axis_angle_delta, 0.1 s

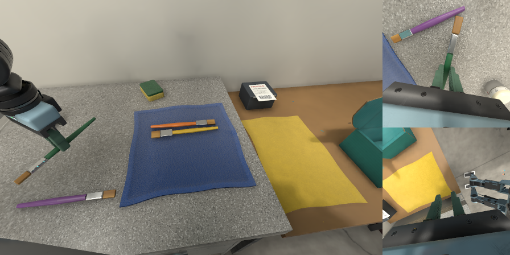R 371 -331 585, 0 1 -100, -100 0 0, 24. L 396 353 514, 0 0 -100, 31 95 0, 14. Base. Head 7 47. Camera 196 10 829, 68 8 -73, 12 -99 0

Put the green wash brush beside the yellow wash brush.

right position: 0.0 0.0 0.1; rotation: 0.79 -0.61 -0.05 0.1
left position: 2.4 -4.5 0.0; rotation: 0.01 -0.03 -1.00 8.7; gripper: 0.0
base: 0.0 0.0 0.0
head: 0.0 0.2
